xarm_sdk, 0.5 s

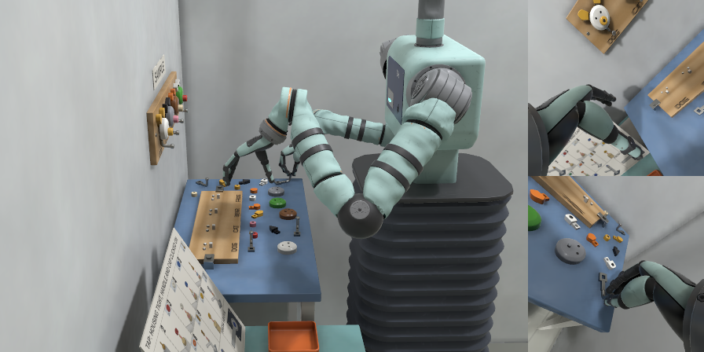R 307 -425 875, 0 0 -100, 98 -22 0, 4, tips 12 30 106, 20 45 104, 5 48 104. L 432 176 1094, 0 0 -100, -100 0 0, 81, tips 13 10 103, 18 -89 104, 3 -90 105. Base. Camera 410 1533 1639, -1 -93 -37, -100 1 -1
right.set_servo_cartesian([306.8, -424.8, 875.3, 180.0, -0.1, 77.4])
right.set_gripper_position(45)
right.move_thumb(11.5, 29.8, 106.0)
right.move_index(19.6, 44.9, 104.3)
right.move_middle(4.8, 48.4, 104.2)
left.set_servo_cartesian([432.3, 176.3, 1093.5, 179.9, 0.0, -90.0])
left.set_gripper_position(850)
left.move_thumb(12.8, 10.3, 103.3)
left.move_index(17.8, -89.0, 104.3)
left.move_middle(3.4, -89.5, 105.3)
base.move(0.0, 0.0, 0.0)

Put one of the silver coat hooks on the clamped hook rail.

right.set_servo_cartesian([363.3, -374.5, 922.9, 179.6, -0.2, 70.9])
right.set_gripper_position(0)
right.move_thumb(11.0, 35.6, 104.5)
right.move_index(18.9, 43.0, 103.3)
right.move_middle(5.0, 45.2, 102.6)
left.set_servo_cartesian([431.8, 175.7, 1093.8, 179.9, 0.0, -90.0])
base.move(0.2, 0.1, 0.0)
